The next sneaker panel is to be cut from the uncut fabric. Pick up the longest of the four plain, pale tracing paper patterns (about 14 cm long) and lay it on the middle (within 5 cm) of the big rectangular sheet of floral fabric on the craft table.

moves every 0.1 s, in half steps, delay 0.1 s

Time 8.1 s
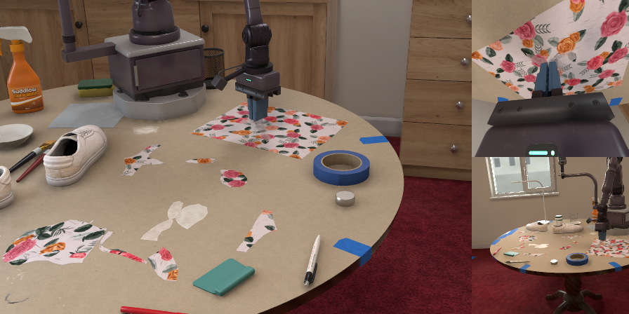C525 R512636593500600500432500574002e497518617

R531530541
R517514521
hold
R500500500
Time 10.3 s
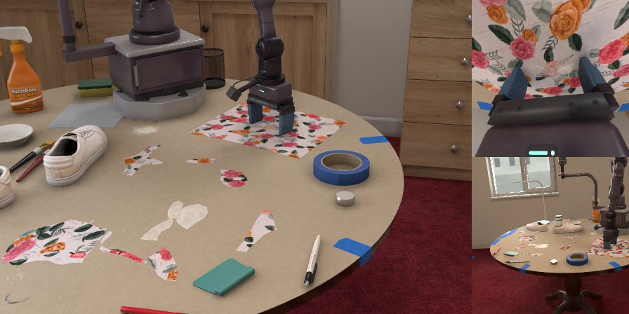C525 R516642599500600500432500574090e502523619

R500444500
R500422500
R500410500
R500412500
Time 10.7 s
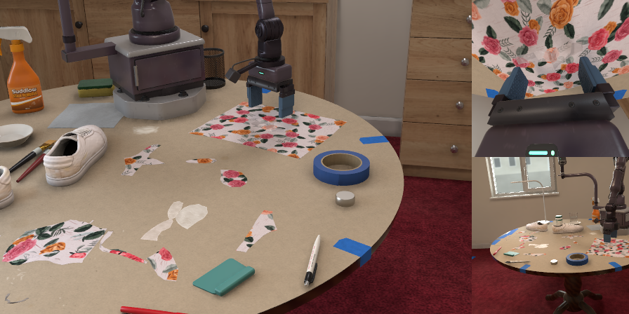C525 R516630598500600500432500574090e498515624

R500432500
R500456500
R500478500
hold
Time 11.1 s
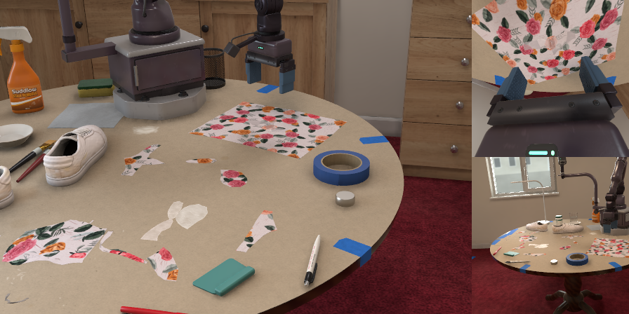C525 R516617599500600500433500574094e491506631

hold
hold
hold
hold
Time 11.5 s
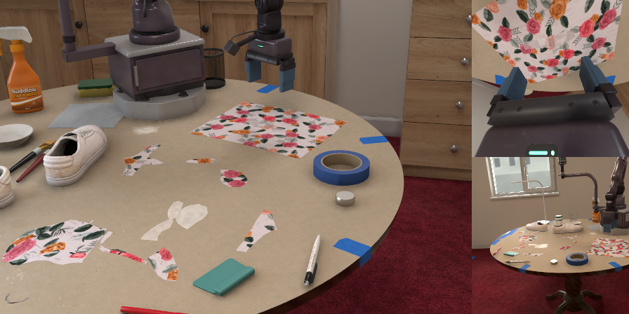C525 R516617599500600500432500574094e491506632

hold
hold
hold
hold
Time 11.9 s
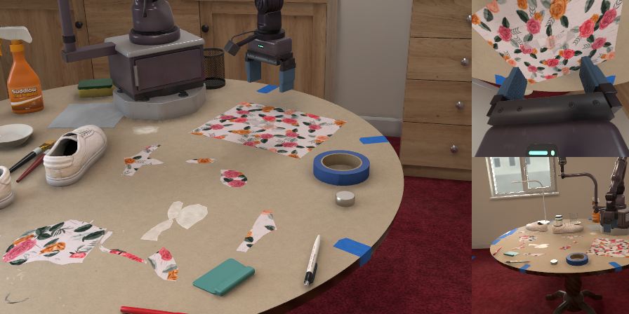C525 R516617598500600500432500574094e491506632

done
